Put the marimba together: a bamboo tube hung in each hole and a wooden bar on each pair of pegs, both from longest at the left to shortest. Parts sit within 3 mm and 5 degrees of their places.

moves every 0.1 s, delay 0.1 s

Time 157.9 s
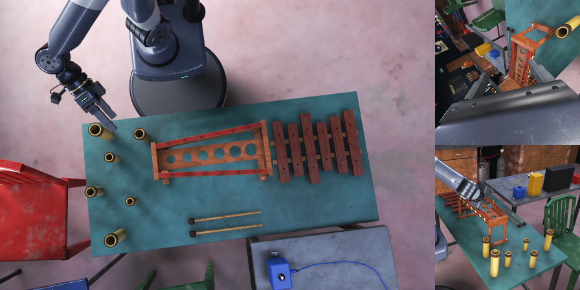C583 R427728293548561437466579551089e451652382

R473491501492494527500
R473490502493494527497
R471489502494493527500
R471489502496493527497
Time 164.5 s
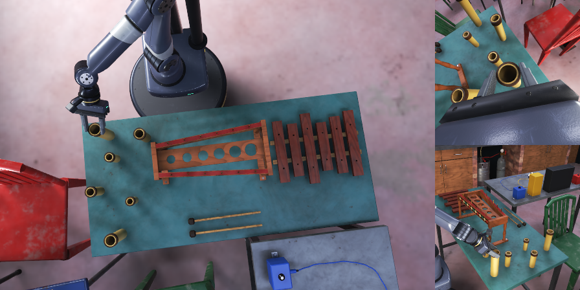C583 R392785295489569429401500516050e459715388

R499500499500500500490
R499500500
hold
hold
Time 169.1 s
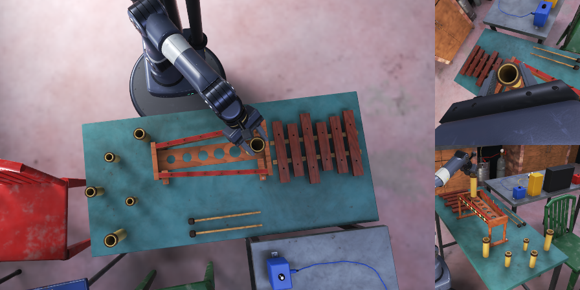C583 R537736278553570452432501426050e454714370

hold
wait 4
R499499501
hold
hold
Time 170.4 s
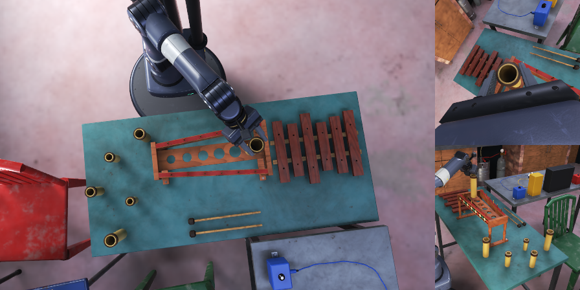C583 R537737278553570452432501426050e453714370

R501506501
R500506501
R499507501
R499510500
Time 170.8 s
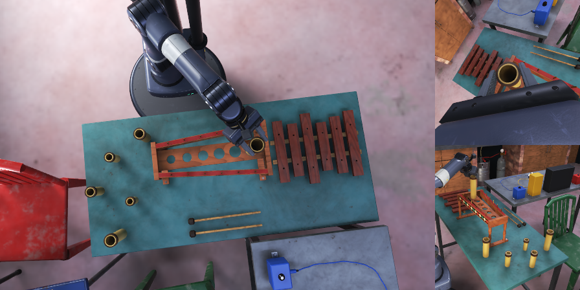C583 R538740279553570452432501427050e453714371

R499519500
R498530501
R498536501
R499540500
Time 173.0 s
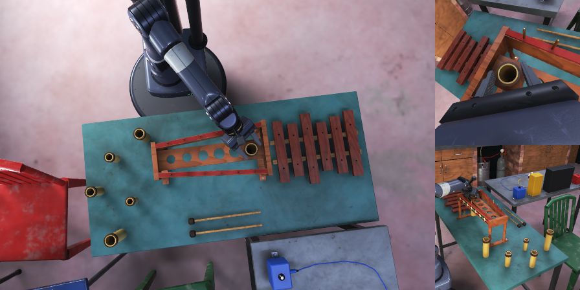C583 R537774279553570452432501427058e453714371

R490474495500501500504
R479475487500503499500
R468480480500505499500
R459486476499506500500
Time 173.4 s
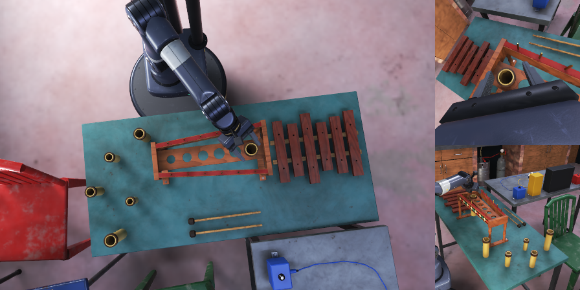C583 R533765276552569451431501428065e452714372

R455491474499506500504
R453496472499506500500
R453498472500506500500
R454499473500506500500
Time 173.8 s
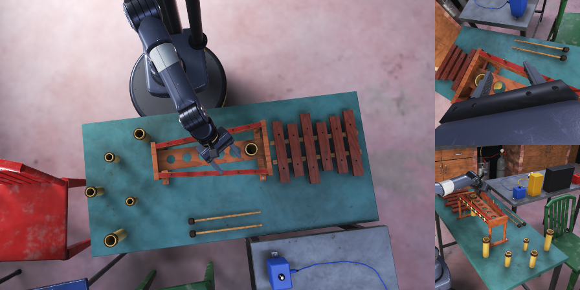C583 R514761264548569445425500434069e450714372

R454500473499506500500
R454501472499507500500
R453501472499507500503
R453502472499507499500
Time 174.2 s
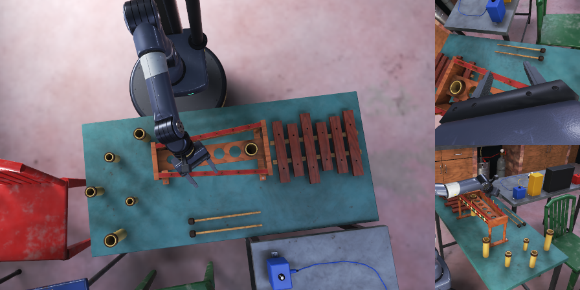C583 R492761250543568440418501442069e449714367

R454504473500506499500
R454505473499506500500
R454506473499507500500
R454508473499507500500
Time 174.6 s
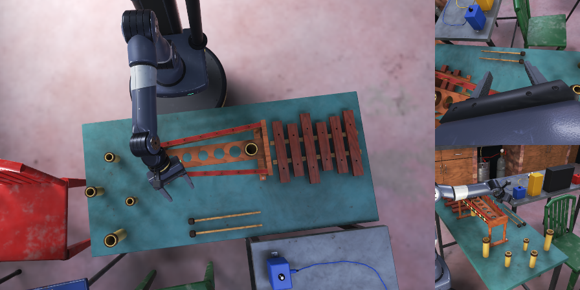C583 R474762239538567437414501449072e448715361

R455509474499506500500
R454511473499506500500
R455512474500506500500
R455512474500506500500
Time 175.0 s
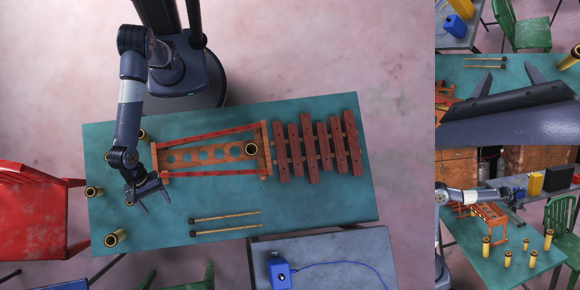C583 R454766227533567433410501457072e444718350

R456512474499506500500
R455513474499507500500
R455512475499507500500
R455512474499506500500
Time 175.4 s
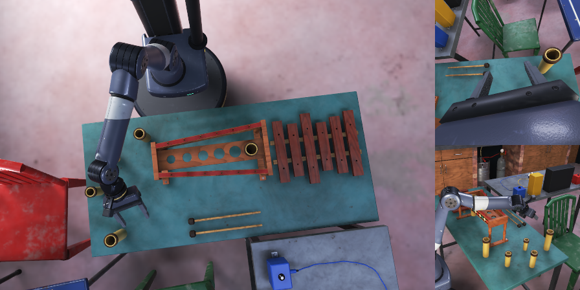C583 R432773214526566430406501467072e436725335

R456513474499506500500
R461511477499506500500
R467508482499505500500
R478506488499503500500
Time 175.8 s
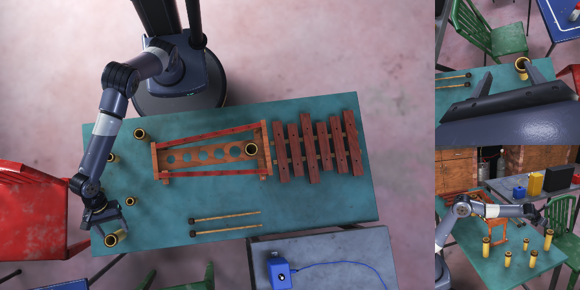C583 R414778203520566427403501474072e428734325

R487503494
R495500498499501501500
R497499499
hold
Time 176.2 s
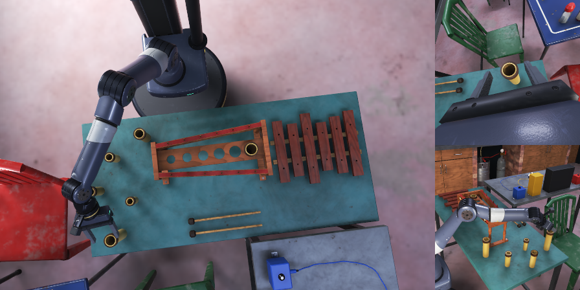C583 R409780200518565427403501476072e427736323

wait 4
R501499501
hold
R501499501
hold
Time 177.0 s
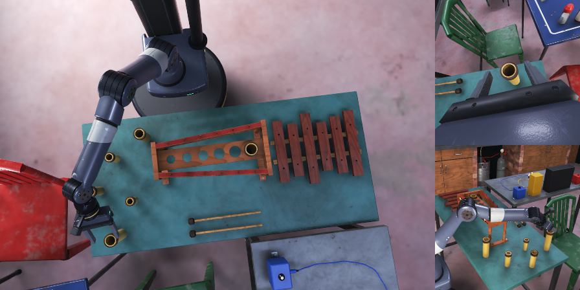C583 R409780200518565426403500477072e427736322

hold
R502504495
R504510489
R504515488
R503516491
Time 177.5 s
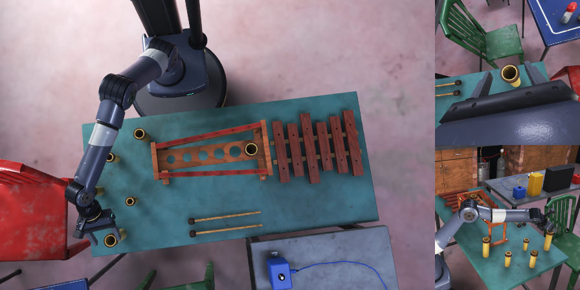C583 R410783197518565426403500477072e427737320

R501516495
R500512500
R500506502
R500501501
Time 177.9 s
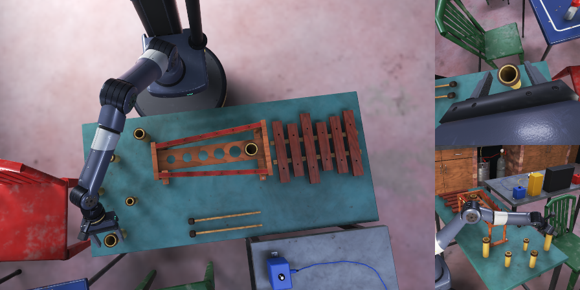C583 R411789195518565426403500477072e427740317

hold
R500499501500500500460
R500499501500500500460
R500499501500500500460
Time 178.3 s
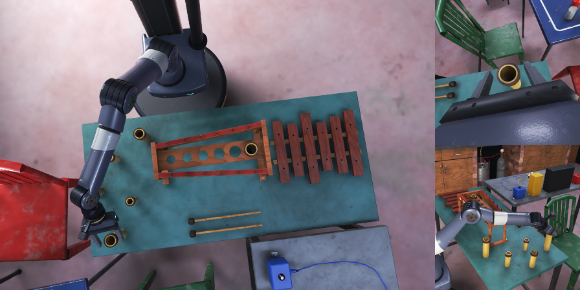C583 R411789195518565426403500477066e427740317

R500499501500500500460
R500499501500500500460
R500499501500500500490
R500499501500500500490
R500499501500500500490
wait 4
R500490501
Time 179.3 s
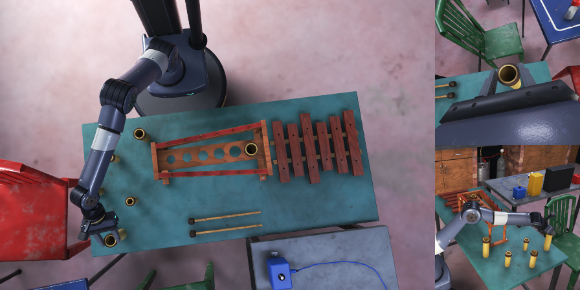C583 R411789195518565426403500477047e427740317

R502480503
R509468508500498500500
R518461513500497500500
R525457518499496500500
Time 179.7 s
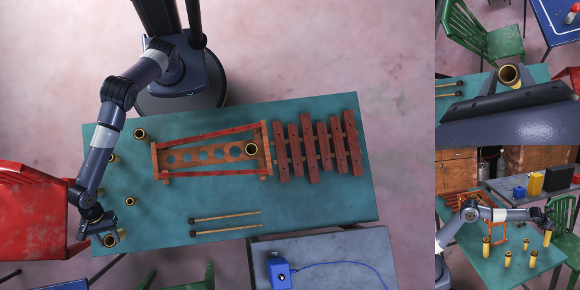C583 R413780197519566427403500475047e427738319

R530459521500494500500
R532461523500493500500
R533463524500493500500
R535463526500493500500
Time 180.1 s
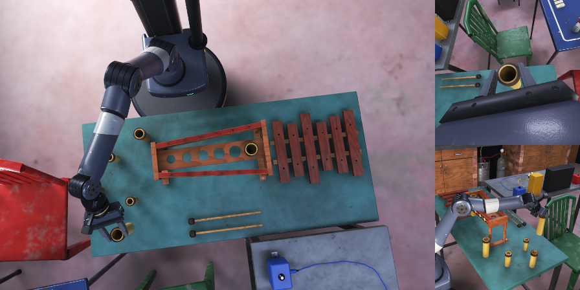C583 R426762206525565428406500467047e433730328

R535465525500493500500
R534465525500493499500
R534465525500494499500
R534465525500494500500
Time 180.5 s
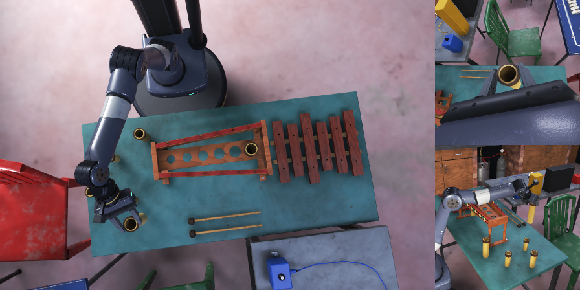C583 R443745218533565432410501457047e439723340

R535465526500493500500
R536467526500492500500
R538469527500492500500
R540472529500492500500
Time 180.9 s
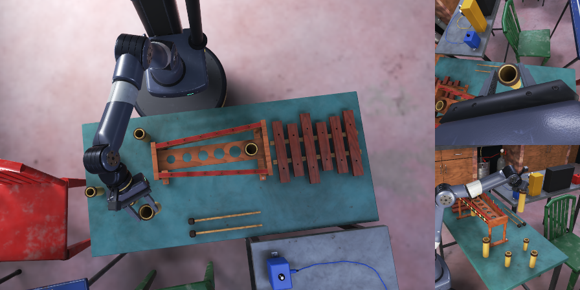C583 R457733228539565435414500448047e443720345

R541476530500492499500
R541482530500492499500
R542486531500492500500
R544489533500491500500
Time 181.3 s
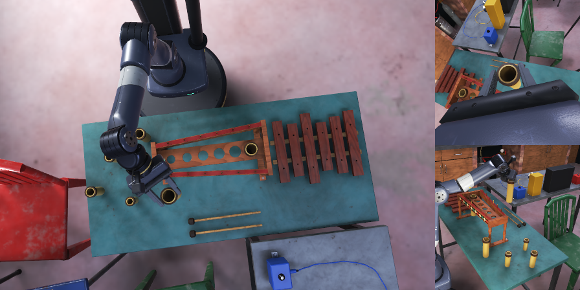C583 R475724241547565440421500439047e447717353

R544493533500491500500
R544496533500491500500
R544498533500491500500
R544500533500491500500
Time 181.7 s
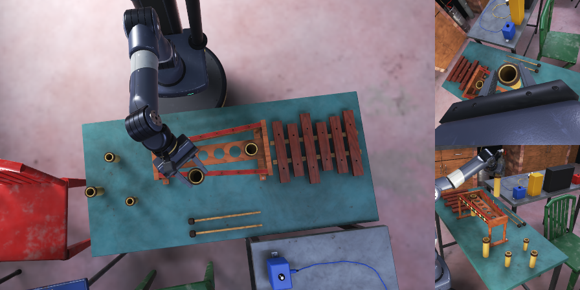C583 R497721257555565447431500428047e450715365

R544503533501491500500
R543508532501491499500
R540514530500492499500
R533523526500493500500
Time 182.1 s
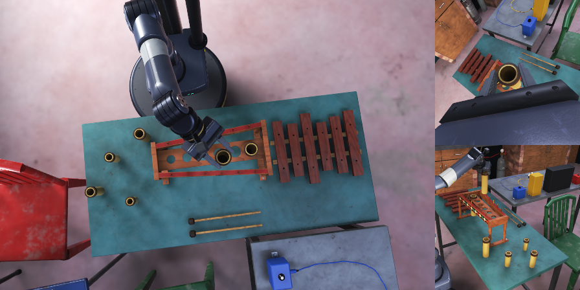C583 R514724270560565454439501421047e450714370

R524529519500494500500
R514531511
R506530506
R501520503
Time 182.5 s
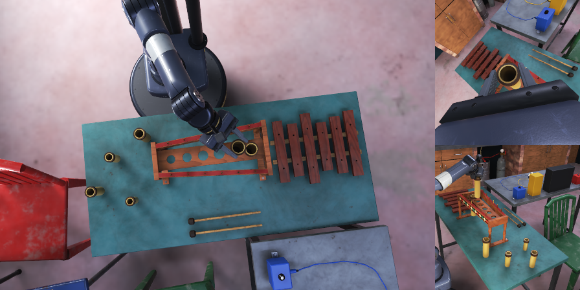C583 R523737277563565458445500417047e449714375

R499510501
R499504500
hold
R499500500500499500500
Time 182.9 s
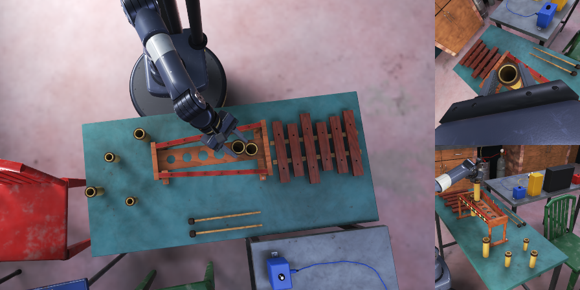C583 R524741277563565458445500417047e448714376

R499500500
hold
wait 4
R498500500
hold
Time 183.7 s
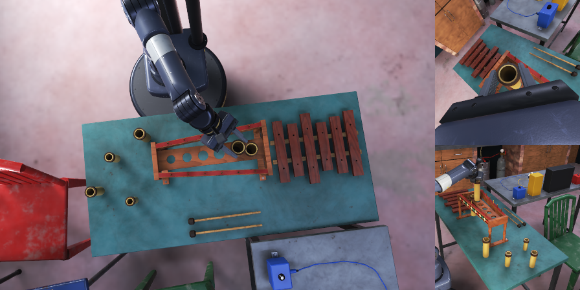C583 R524741277564565459445500416047e448714376

hold
hold
R499502500
R499505501
R499507501
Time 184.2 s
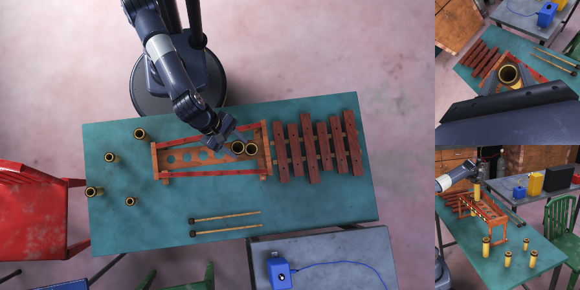C583 R523742277564565459445500416047e448714376

R499508501
R499510500
R499515500
R499526500
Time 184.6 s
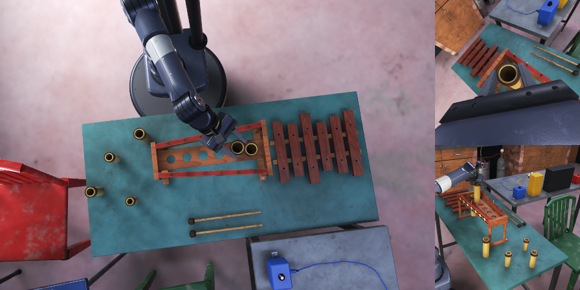C583 R523746277563565459445500416047e448714376

R499537501
R499542501
R499543501
R499539500
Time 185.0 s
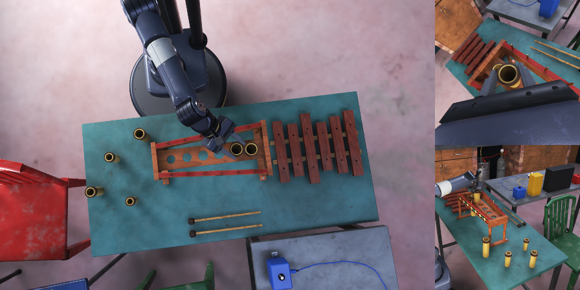C583 R523761277564565459445500416047e448714376

R498532500
R498522500
R499511500499501500500
R499504500
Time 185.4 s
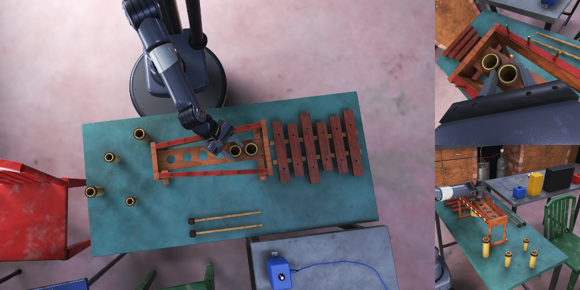C583 R523775277564565459445501416047e449714374

R499501501500500500500
hold
hold
R499500500500500500514
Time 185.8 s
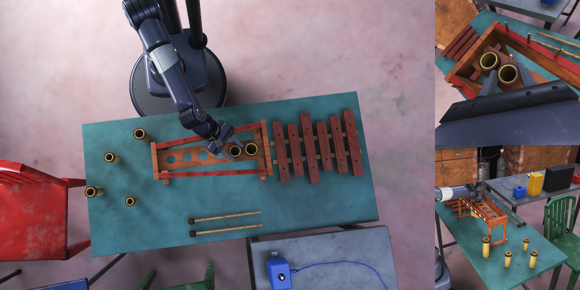C583 R523776277564565458445500417047e449714374

R499500500500500500508
hold
hold
R499495501
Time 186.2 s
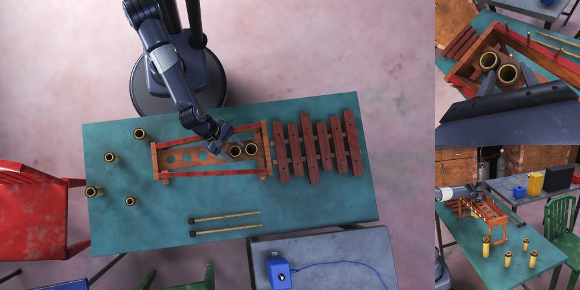C583 R523776277564565458445500417055e449714374

R499487500
R496479501500500500504
R492474501500501500500
R481474503500503500508
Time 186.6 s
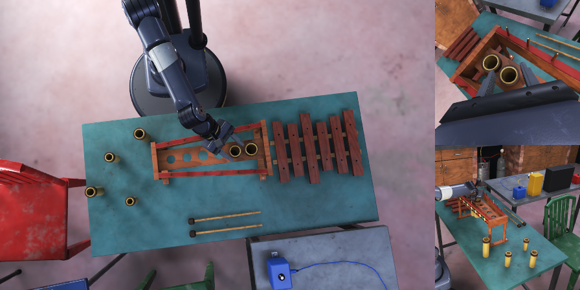C583 R523771277563565458445500417055e449714375

R467478506501505501500
R455483509501507501500
R448490510500508501500
R445495510500508501503
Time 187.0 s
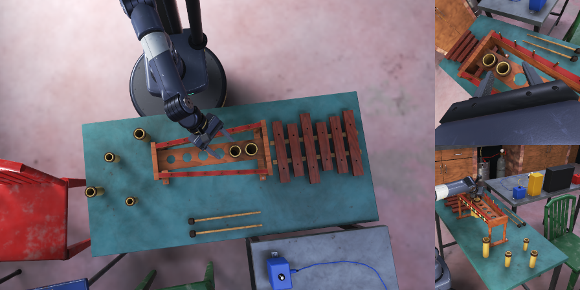C583 R506761280559566453438500422063e444714389

R446498510501508501500
R445500510501509501500
R445501510501509501500
R445501510501509501503
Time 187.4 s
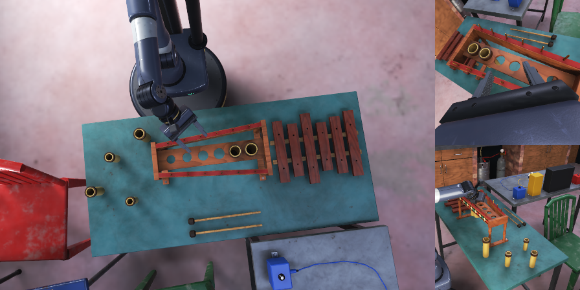C583 R486760284553566447430500429066e445716398

R444502510502509501500
R444503510502508501500
R444504510501508501500
R447506510501508501500
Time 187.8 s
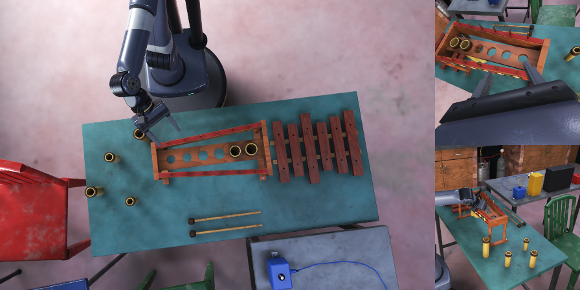C583 R462761288546568442421501438069e453718404

R448509510501508501500
R455516508501507501500
R463525506501506501500
R474533504501504501500
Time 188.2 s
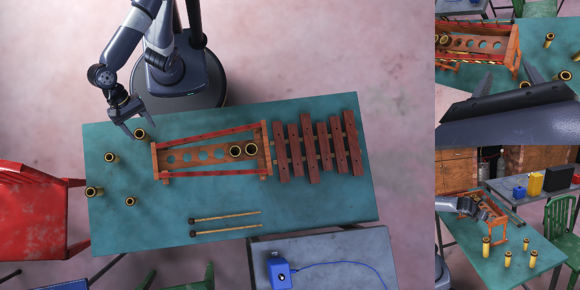C583 R440765292538569438415500448069e461718400

R483539502501503500500
R491534501500502500500
R496522501
R499512501
